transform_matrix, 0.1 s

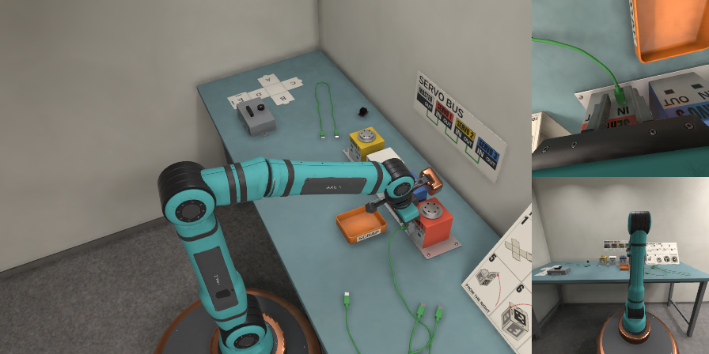R 603 -87 861, 25 -3 -97, 10 99 0, 36. Base. Camera -64 -803 2000, 24 68 -69, 89 -43 -12
matrix: -0.962 0.104 0.253 0.603 0.101 0.995 -0.026 -0.087 -0.255 0.001 -0.967 0.861; gripper: 0.036
base: 0.000 0.000 0.000

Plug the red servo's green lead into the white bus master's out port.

matrix: -0.962 0.104 0.254 0.599 0.101 0.995 -0.026 -0.086 -0.256 0.001 -0.967 0.867
